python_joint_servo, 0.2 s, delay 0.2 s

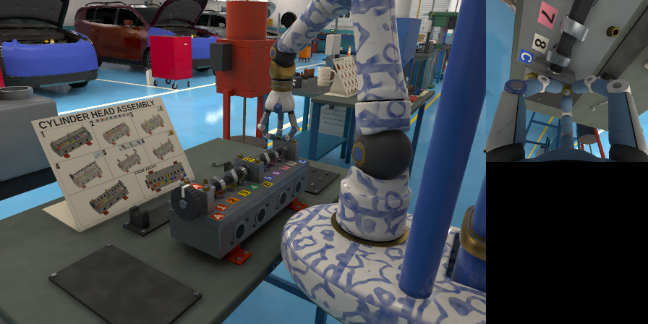R joints 41 14 12 112 -4 54 -21, 403 -204 178, 0 -1 -100, 99 -10 0, 18, tips 0 -17 133, 14 8 132, -15 8 133. Torso joints 510. Base. Camera -86 712 507, 52 -77 -37, -82 -57 2
arm.servo_j([0.722, 0.243, 0.214, 1.958, -0.069, 0.943, -0.373])
arm.gripper.move(0.018)
arm.move_thumb(0.000, -0.017, 0.133)
arm.move_index(0.014, 0.008, 0.132)
arm.move_middle(-0.015, 0.008, 0.133)
torso.move(0.510)
base.move(0.000, 0.000, 0.000)

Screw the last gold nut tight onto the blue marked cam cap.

arm.servo_j([0.831, 0.250, 0.334, 1.958, -0.099, 0.943, -1.269])
arm.move_index(0.015, 0.009, 0.132)
